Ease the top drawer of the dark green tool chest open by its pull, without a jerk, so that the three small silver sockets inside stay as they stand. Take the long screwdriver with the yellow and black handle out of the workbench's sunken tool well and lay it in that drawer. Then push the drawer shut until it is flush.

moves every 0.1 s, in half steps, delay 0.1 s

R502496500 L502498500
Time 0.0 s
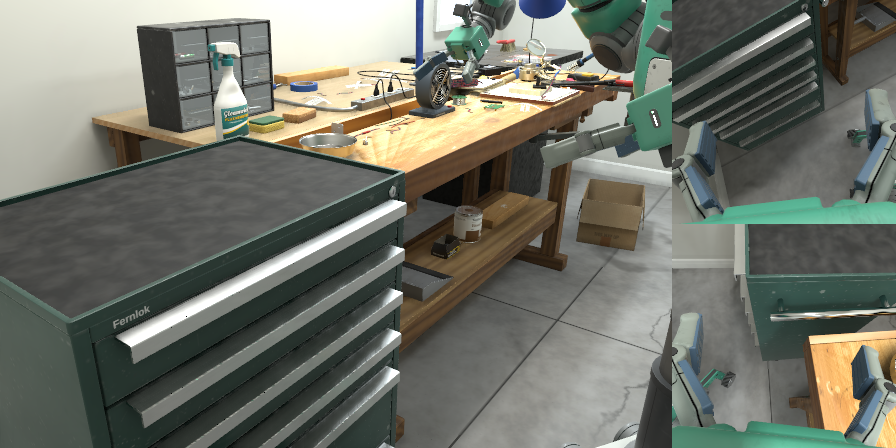C522 R554546566440560446438509578116e576455534 L571543413449554567583508556116e659468336

B500496501
B500486503
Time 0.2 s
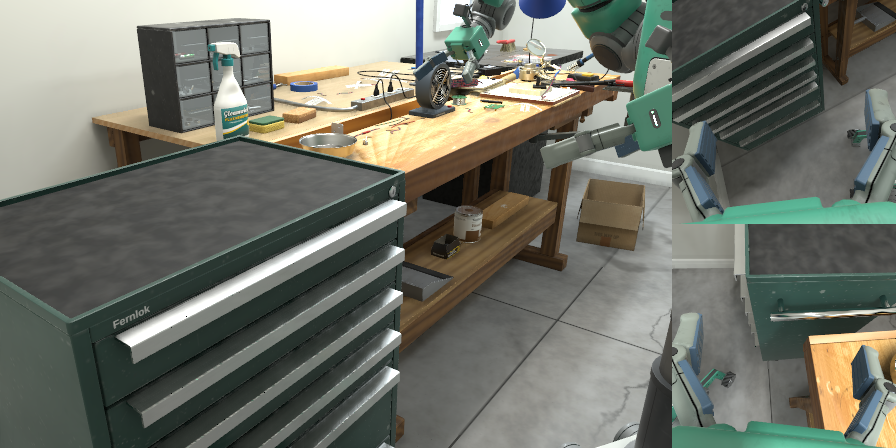C522 R554546566440560446438509578116e576455534 L571543413449554567583508556116e659468336

L502496502 B501471505
B502456508
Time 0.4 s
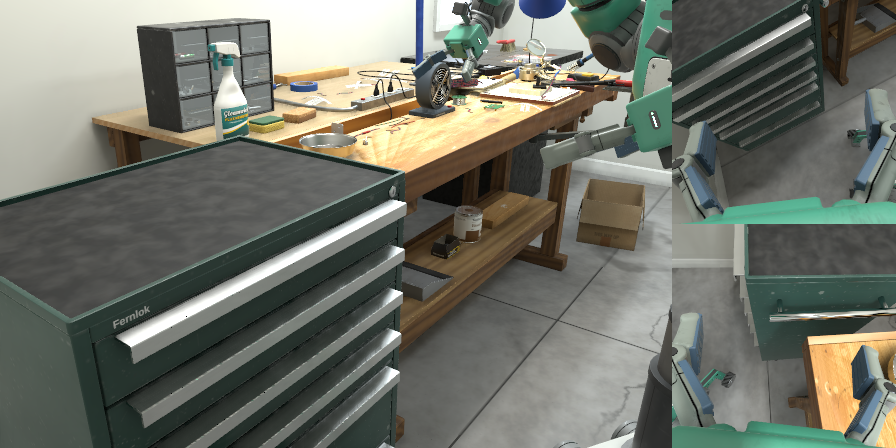C522 R554545566440560446438508578116e575455536 L571543413449554567582508556116e658468338

B502445510
B502438511
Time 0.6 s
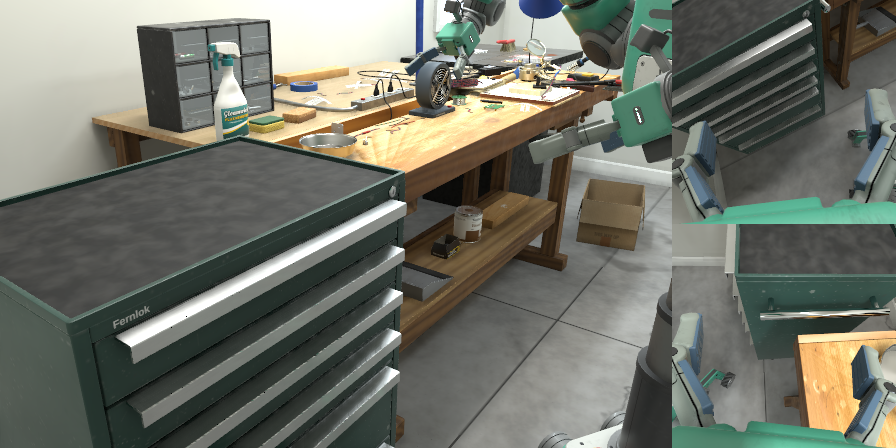C522 R549544573441560446437508577116e571456543 L568543421448553567582508557116e656468346

B503436511
B503438511
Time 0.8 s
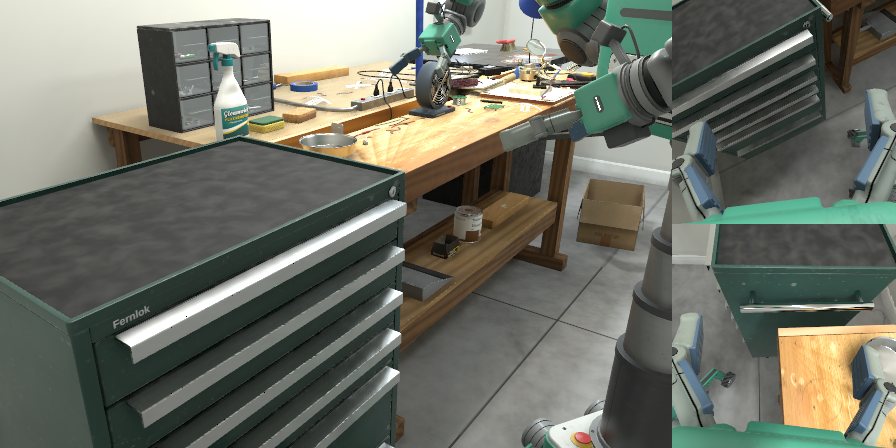C522 R541546586442560444436509576116e565456555 L563543434447554566581508558116e652468358

B502445510
B502454509
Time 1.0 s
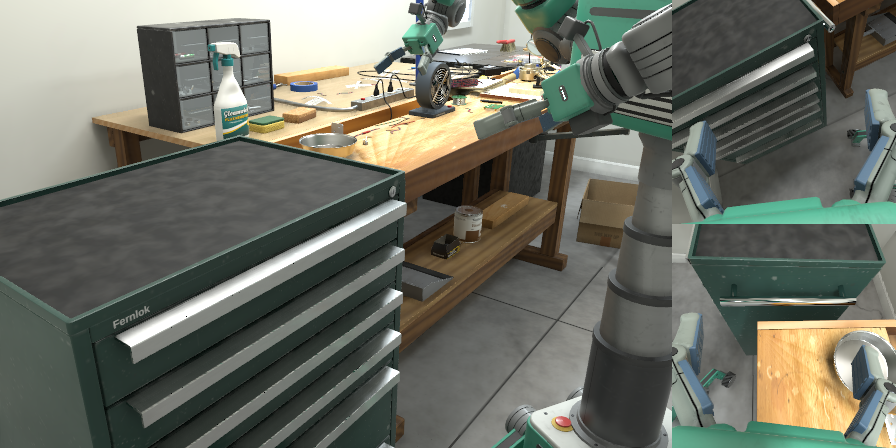C522 R534547598443559443435509575116e558456565 L558543446446555564580508560116e649468370

B502466507
B501480504
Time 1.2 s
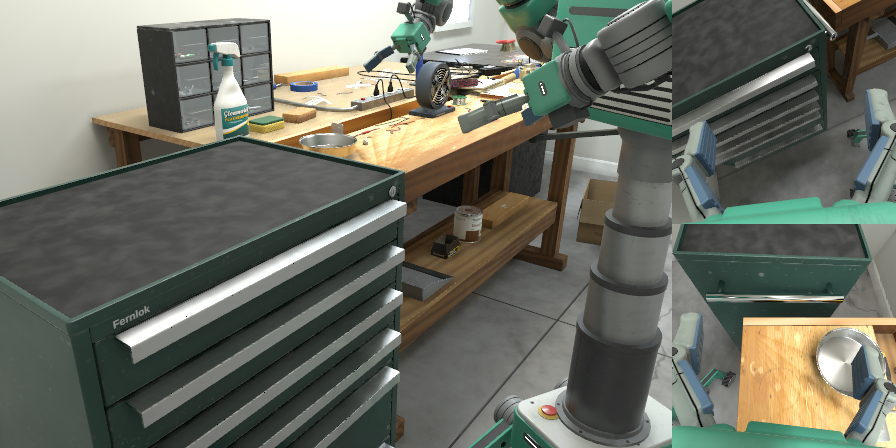C522 R530547603444559442434509574116e554455571 L555543452446555564579508561116e648468379

hold
hold
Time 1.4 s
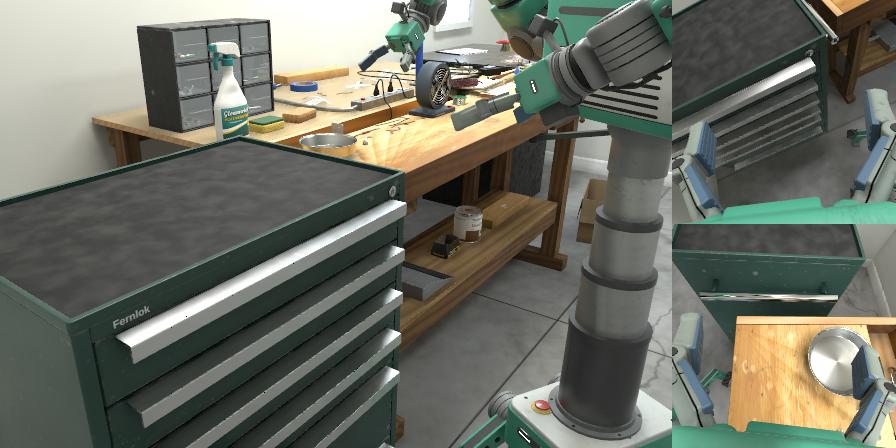C522 R527546607444560442433509574116e552455574 L553543455445555563579508561116e648469382

hold
hold
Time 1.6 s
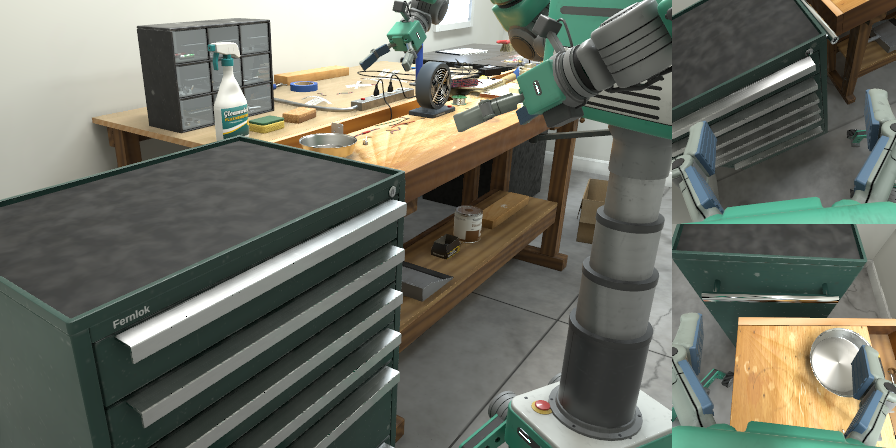C522 R528545605444560442433509574116e552455573 L555543453445554564579508561116e648469382

hold
R498504512
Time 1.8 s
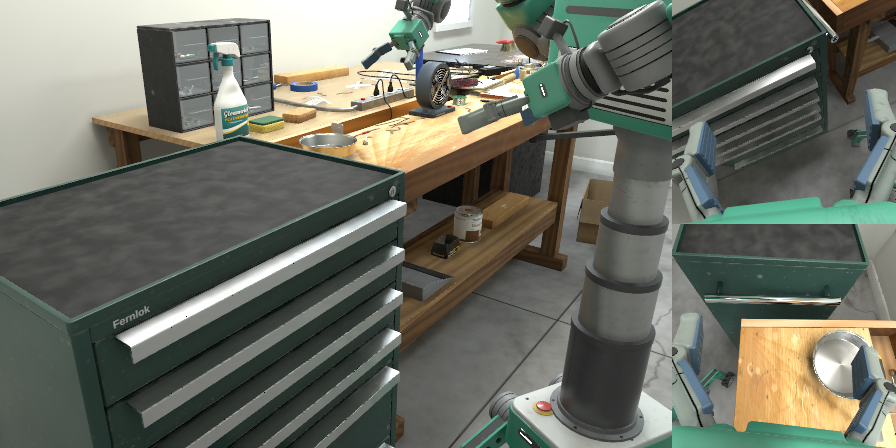C522 R528545603444560443433508574116e552455573 L555543452445554564579508561116e648469382

hold
hold
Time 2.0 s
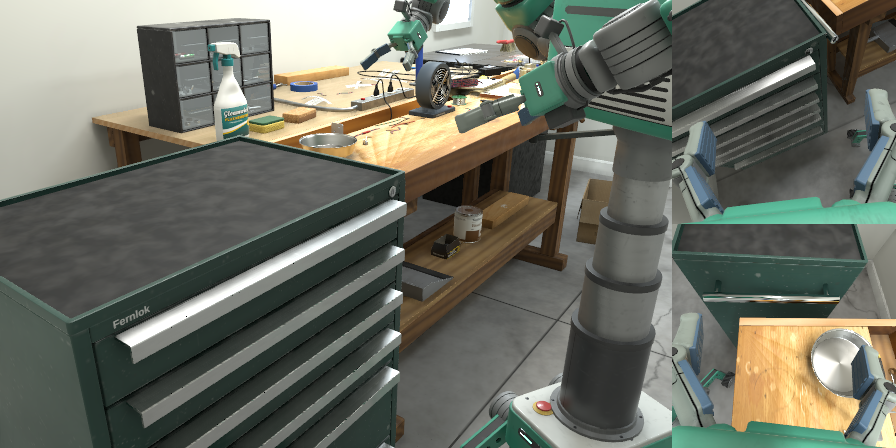C522 R528546605444560442433509574116e551455575 L554543454445554564579508561116e647468383

hold
hold
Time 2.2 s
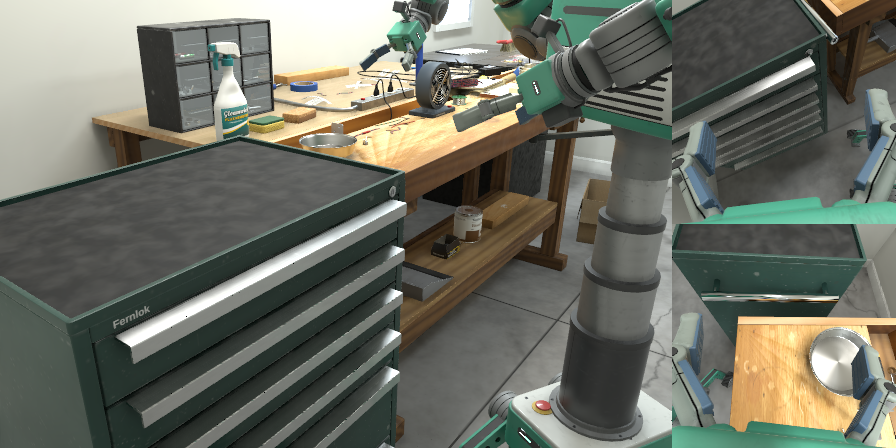C522 R527546606444560442433509574116e551455576 L554543454445554564579508561116e646468383

R504496498 B500500500
R504504498e498510498 L504506498e496508500
